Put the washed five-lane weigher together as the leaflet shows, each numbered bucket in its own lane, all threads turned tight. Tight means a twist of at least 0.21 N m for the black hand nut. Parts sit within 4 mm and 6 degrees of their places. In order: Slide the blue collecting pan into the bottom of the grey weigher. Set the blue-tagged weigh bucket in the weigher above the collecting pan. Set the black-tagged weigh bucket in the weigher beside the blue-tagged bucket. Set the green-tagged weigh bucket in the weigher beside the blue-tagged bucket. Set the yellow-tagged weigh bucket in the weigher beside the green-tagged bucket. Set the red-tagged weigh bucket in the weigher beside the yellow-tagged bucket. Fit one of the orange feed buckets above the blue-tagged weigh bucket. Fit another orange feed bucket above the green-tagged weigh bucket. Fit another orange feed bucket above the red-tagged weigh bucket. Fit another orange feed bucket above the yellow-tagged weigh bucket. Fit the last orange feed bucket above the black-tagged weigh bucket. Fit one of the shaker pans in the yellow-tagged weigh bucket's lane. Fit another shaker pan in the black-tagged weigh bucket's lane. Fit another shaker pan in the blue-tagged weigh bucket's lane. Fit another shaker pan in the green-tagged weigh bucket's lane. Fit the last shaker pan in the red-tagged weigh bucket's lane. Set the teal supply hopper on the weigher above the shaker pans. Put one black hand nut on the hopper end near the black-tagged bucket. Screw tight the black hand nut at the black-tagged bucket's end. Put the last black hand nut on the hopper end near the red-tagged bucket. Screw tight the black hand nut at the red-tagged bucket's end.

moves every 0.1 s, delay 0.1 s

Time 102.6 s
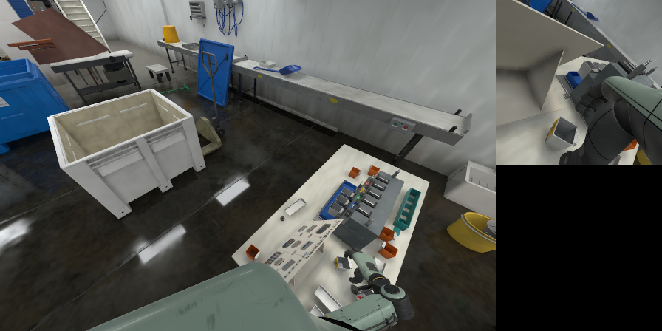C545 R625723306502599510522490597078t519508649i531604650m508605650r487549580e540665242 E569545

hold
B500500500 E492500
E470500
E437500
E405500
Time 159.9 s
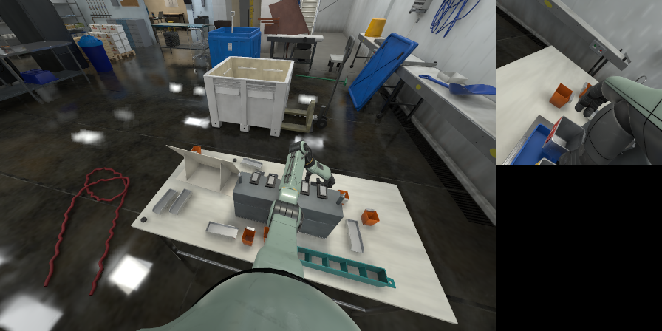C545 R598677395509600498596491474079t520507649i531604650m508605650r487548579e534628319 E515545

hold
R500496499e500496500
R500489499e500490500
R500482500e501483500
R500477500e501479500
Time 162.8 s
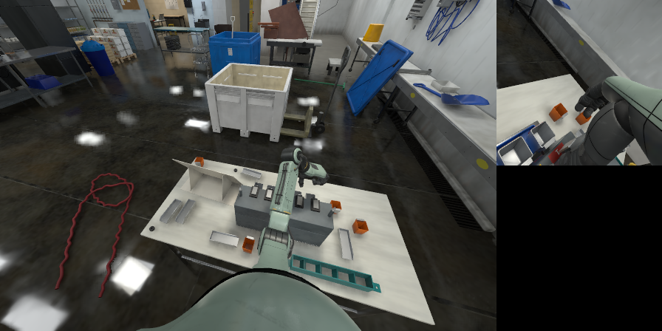C545 R584668387512599499598488519079t520507649i531604650m508605650r487548580e525647301 E515545

R464496476499477498500
R460497473498475499500
R457498470499473499500
R453500466499471499500
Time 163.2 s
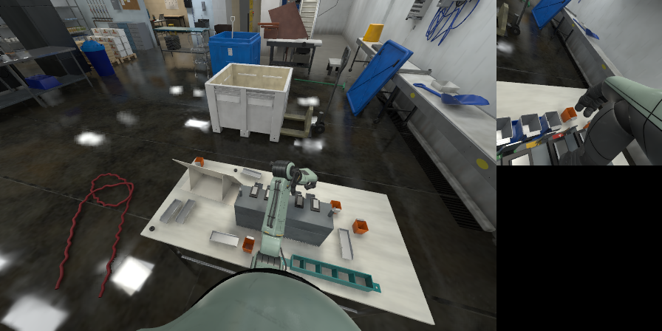C545 R568665377515599502584486552079t520507649i531604650m508605650r487548580e519658285 E515545

R451502463499469500500
R450504463499467501500
R451508463500466501500
R453511465500466501500
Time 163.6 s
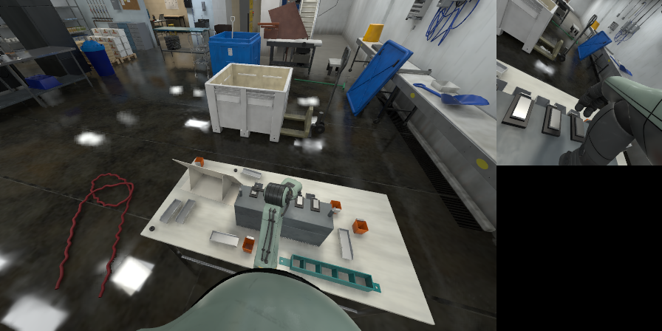C545 R547666361515598509551485585079t520507649i531604650m508605650r487548580e513666262 E515545

R456513467499466502500
R459515469499466502500
R463519473499466503500
R467522476499466503500
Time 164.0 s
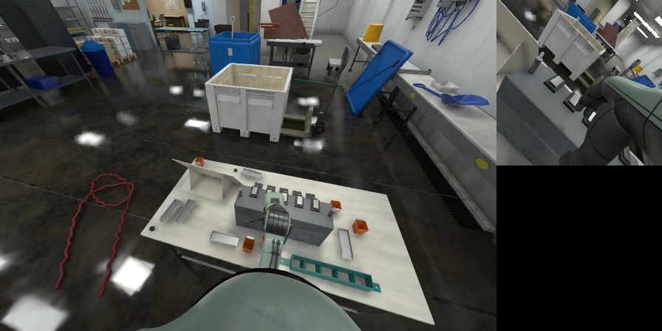C545 R525672345508599515496485599079t520507649i531604650m508605650r487548580e507668237 E515545

R471524480498466503500
R474527483497466503500
R478531487497466502500
R481535491497466502500
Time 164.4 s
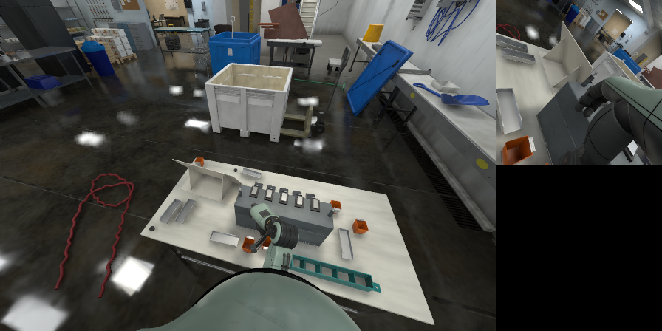C545 R514681337499599514453487588079t520507649i531604650m508605650r487548580e505667234 E515545

R484540494497466502500
R488545497497466502500
R493548500497470501500
R496549502497476501500
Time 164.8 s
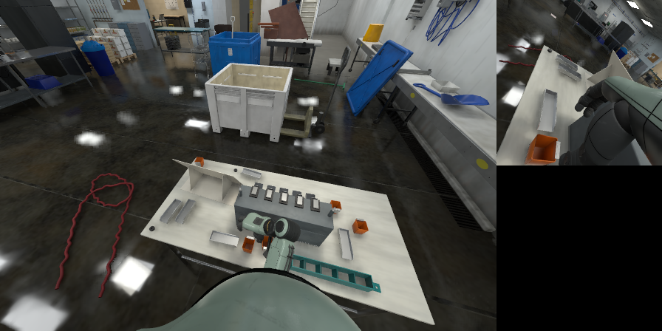C545 R507699334492599508416489553079t520507649i531604650m508605650r487548580e508668241 E515545

R497541502498483501500
R499528501499490500500
R500514500
hold
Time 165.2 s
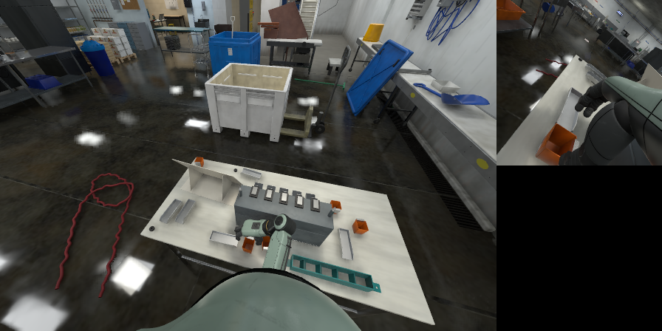C545 R505716334490599503405489528079t520507649i531604650m508605650r487548580e511668249 E515545

R500500500
R500500500500500500500
hold
R501504500
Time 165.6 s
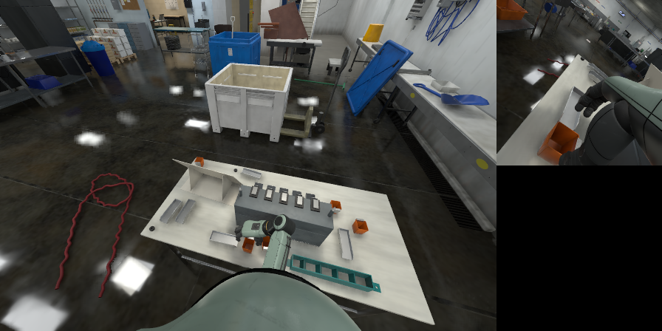C545 R505718334490599503405489528079t520507649i531604650m508605650r487548580e511668249 E515545

R501510500
R501515499
R500517500500501500500
R500517500
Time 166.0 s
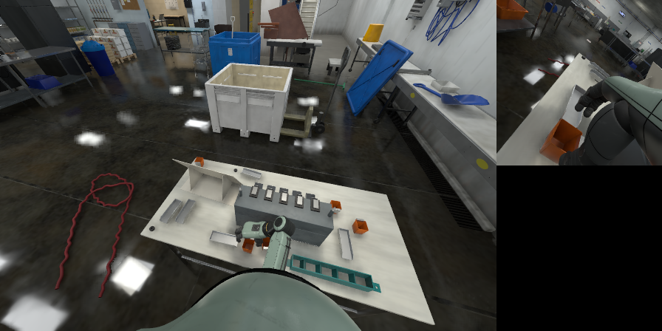C545 R505722334490599503405489528079t520507649i531604650m508605650r487548580e511668249 E515545

R500516500
R500513500
R500511500
R500507499
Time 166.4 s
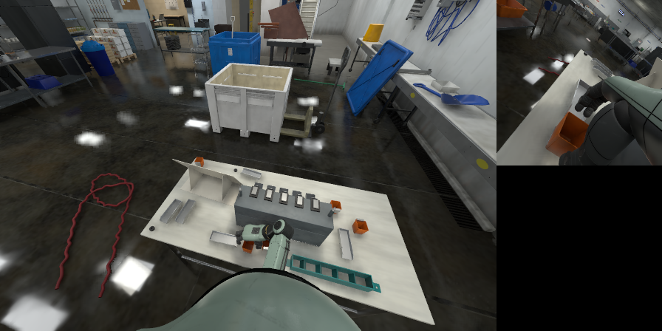C545 R505729334490599503405489529079t520507649i531604650m508605650r487548580e511668249 E515545

hold
hold
Rt500502500i500498500m500498500
Rt500506500i500495500m500494500
Rt500509500i500491500m500491500
